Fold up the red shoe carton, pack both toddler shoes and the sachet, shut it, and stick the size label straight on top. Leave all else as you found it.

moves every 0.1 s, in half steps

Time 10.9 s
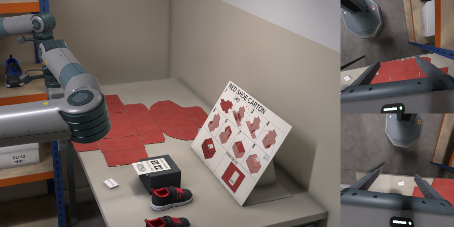C525 R424670568500600500470500596128e457613491 L387677683500600500470500595128e310629712

R498498498500500500460 L498498498500500500460
R494504498499516510460 L530514494498504498460
R488514499496538528460 L583538489496510496460
R484524503491560544460 L629562482492516493460
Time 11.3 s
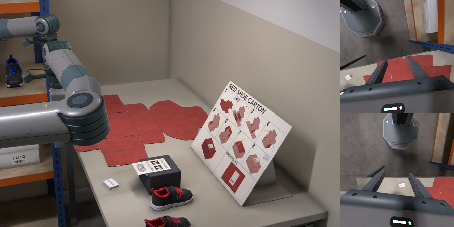C525 R422671568491600499482499598071e457615490 L394681682501600498473502596058e314630712

R484528505488570553460 L654576480492518493460
R482524507486574555460 L658582476495520492460
R479518509486574555460 L654586474497520488467e622546478
R477514511484572555483 L652586474499518484500e612544473
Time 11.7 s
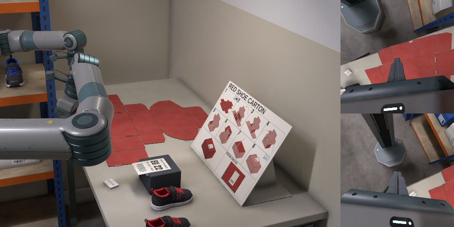C525 R420675570460592502524508597000e458625486 L421695678505600494484507598000e335638710

R479514513482572555500 L654584474501516478500e604544469
R483512515480570555500 L660576480506516470500
R485512515478570555500 L663568485508514462500
R489510517476570557500e493552457 L669550497511512453500
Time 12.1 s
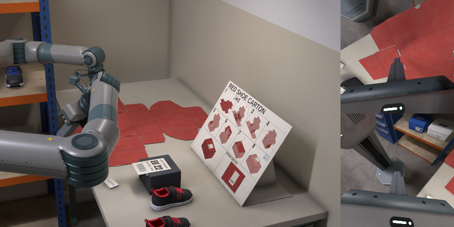C525 R417678573436575514554532578000e457635480 L447708675520598495494506600000e351645705

R489510517476568557500e489556451 L670528509512508443500
R491508519474568556500e487554451 L668496529511502431500
R493508520472566558500e485556453 L663468547509498420500
R497510522468564558500 L650438566506492412500
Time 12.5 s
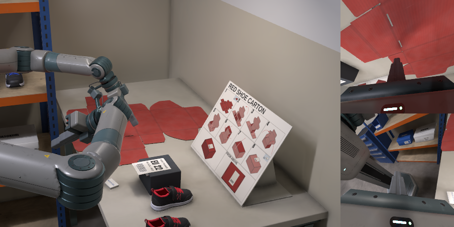C525 R416679576423555532563562546000e455644472 L476709680555584499497503600000e356652701

R501510522468562560500 L633418581500486408500
R502508524466560560500 L616406592490482403500
R505510522466560562500 L602404595478482400500
R506512524464558562500 L588412594470482402500
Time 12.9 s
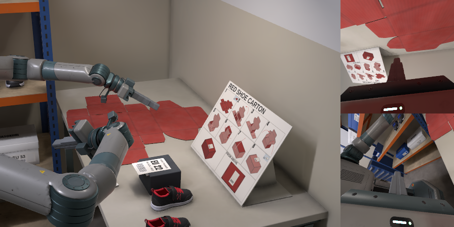C525 R417681580421537549550586515000e452652464 L494697693586550502492510599000e351661701

R510512525464556564500 L578424589462480405500
R512512525464554564500 L567440583460476413500
R514514525464554566500e480528463 L555456578459472423500
R512516525463552568500e480524463 L539468577460466433500
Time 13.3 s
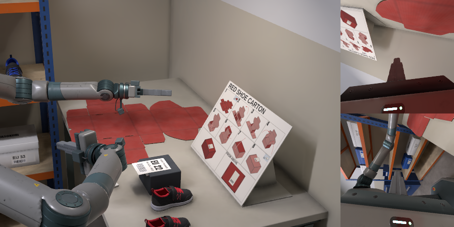C525 R419684585431520570508598481000e448658457 L508685708600500509492540591000e355681690

R514516525465550568500 L525474576462462441500
R514516525465548570500 L511482577461458447500
R517518523465548570500 L499490578461454455500
R513514519472538556500 L492498562468460466500
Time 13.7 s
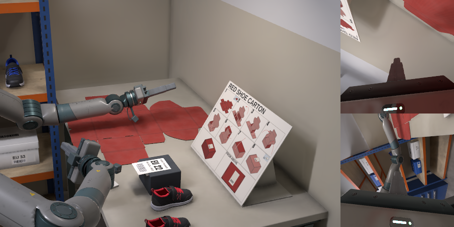C525 R422687590447510584462586466000e445661451 L511682721591476533488562578000e368697669

R507510511484524533500 L492502538479472481500
hold
hold
R498498500500500500500
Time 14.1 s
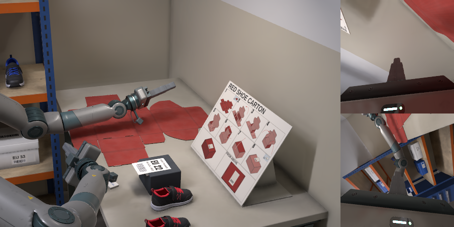C525 R423688591452509587451580465000e444663450 L510683724587474543485567572000e374701658

hold
hold
hold
R496496498 L496494498
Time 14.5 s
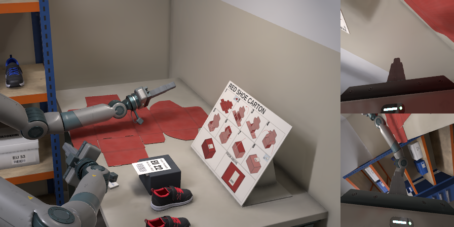C525 R423688590452509587451580465000e444663450 L510683724586474543484567572000e375701658

L494492498
hold
R498496500
hold
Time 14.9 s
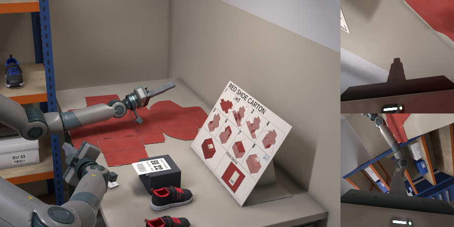C525 R423688590452509587451580465000e444662449 L510682724586474543484567572000e374701658

hold
hold
R504506506488516523500 L491496521487484489500
R509512513479530547500 L483500545471466480500
R515520517470544566500 L474510558456452475500
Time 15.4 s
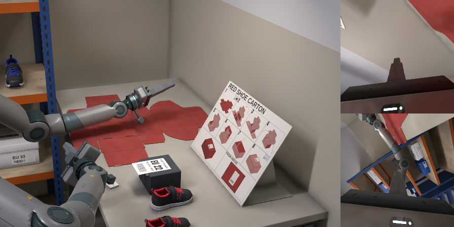C525 R423688592457509590441573465000e444663449 L509682727582472550483572567000e378702652

R519522515469548570500 L468520560449448477500
R519524515467548570500 L460530554445446478500e610440379
R517526513467546570500 L457532545445446482500
R515526511467546568500 L452536535441448486500
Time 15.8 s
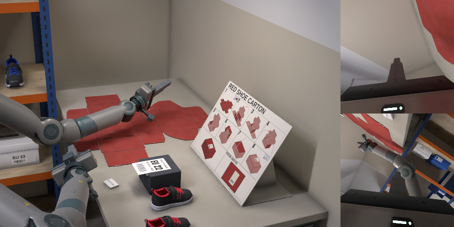C525 R427693594479512597410535476000e442665446 L503685737560482578478590537000e396695632

R513528509465546568500 L448538527439452490500
R512528505466546564500 L441540514436456492500
R508528503466544562500 L437540506436458494500
R506528500464542560500 L430542499434460494500e567362458
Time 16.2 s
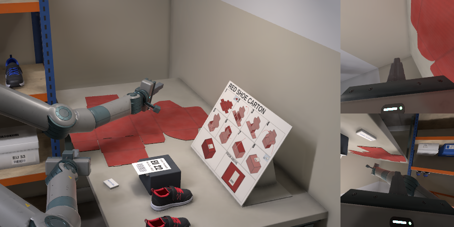C525 R429698595498527596400495499000e442667447 L494691741537509592479598499000e411676617

R502530496464542558500 L422544491430460495500e558354476
R500530494462542556500 L413548480424462495500
R495530492460546556500 L402548466418464495500
R493528488456548557500 L393548447414466492500
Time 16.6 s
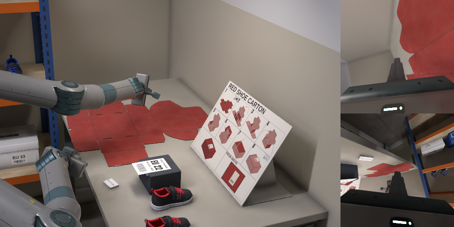C525 R430703594508547588411465528000e444667453 L480699740518545587487589456000e420650612

R487528485454552557500e533482578 L385546420410468492500
R483526479452554555500e536470589 L381542396410472492500
R480524475449556551500 L382534374416480495500
R476522466445556548500 L387524360424486497500
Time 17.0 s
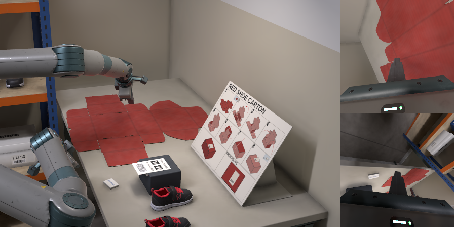C525 R428707592513569571435451558000e450663467 L464706727509578562499563422000e421619614

R469520460441558544500 L392516351436494502500
R461514451437558540500 L392510351446498504500
R452510441434556534500 L390506350453502509500e480416475
R444504432430552529500 L389500352459506511500e482434465
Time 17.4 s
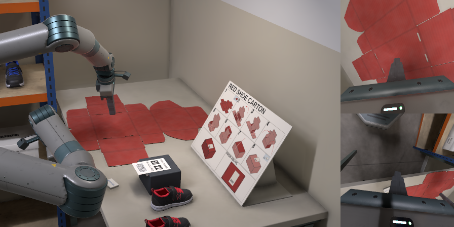C525 R423710585510591540472464589000e454657486 L446709703507595532502531405000e417598612

R439496424426550525500e506452619 L389498352463508514500
R439488426428544521500e505440607 L397494365467510514500
R455486447447530513500 L424496405
R476490472472514506500
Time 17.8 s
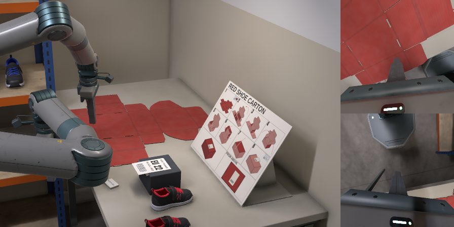C525 R413710573502600499502501600000e455648504 L429709679502599512496512401000e414588605

hold
L494498498498500502500
hold
L496498500
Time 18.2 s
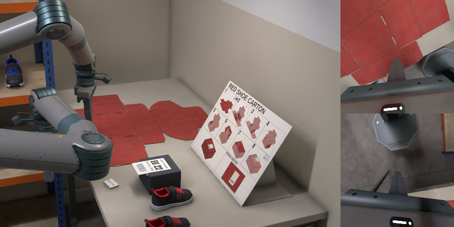C525 R411709571500600491505509599000e455647506 L426709676500600509495509401000e414588605

hold
hold
R498502500 L498502500
hold
hold
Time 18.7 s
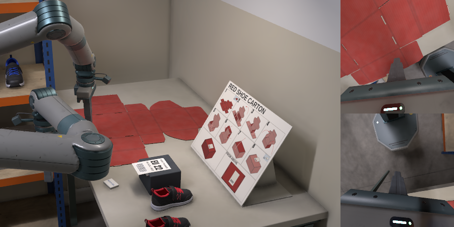C525 R411709571500600491505509599000e455647506 L426709676500600509495509401000e414588605

hold
hold
R498496498 L498494500
R498488498e500490496 L498486500e502496504
R498476498e500478496 L498476500e502484504
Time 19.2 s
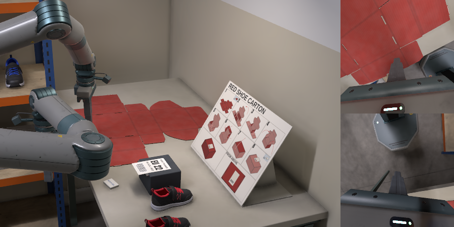C525 R411708571500600491505509599000e455647506 L426709676500600508495508401000e414588605

R498462500e500464498 L498462500e504470504
R498450500e500454498 L496452500e504460502
R498440500e500444498 L496440500e502450500
R498430500e502438498 L498430498e500444498
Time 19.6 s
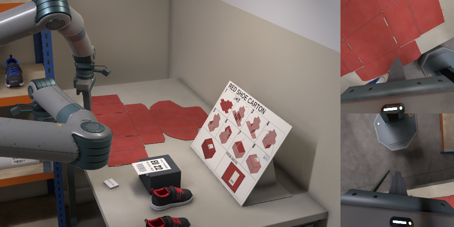C525 R411700571500600491505509599000e455640506 L425700676500600509495509401000e414580605

R498434498e502440498 L498432498e500444498
R498438500e500444498 L498438498e502450500
R498442500e500446498 L498442500e502452502
R498444500e500448498 L500444500e502454502
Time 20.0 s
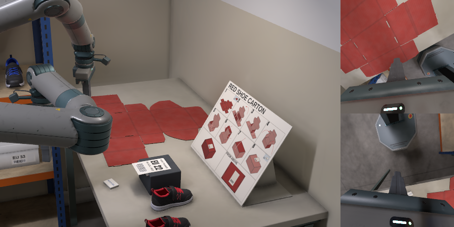C525 R411690571500600491505509599000e456629506 L426690676500600509495509401000e413570605

R498448500e500450496 L498446500e502456502
R498450498e500452496 L498450498e504458502
R498448498e500450496 L498448498e504456502
R498446498e500448496 L498446498e504454502
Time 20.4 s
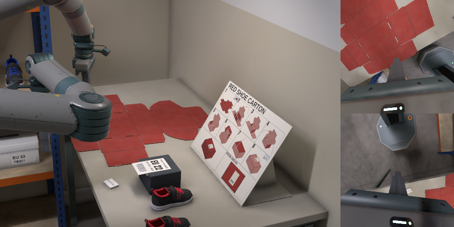C525 R411681571500600491505509599000e456621506 L426681676500600508495508401000e413562605

R498444500e500446498 L498442500e502452502
R498446500e500450498 L498446500e502454502
R498450500e500452498 L498450500e504458504
R498448500e500452496 L498448500e504456504
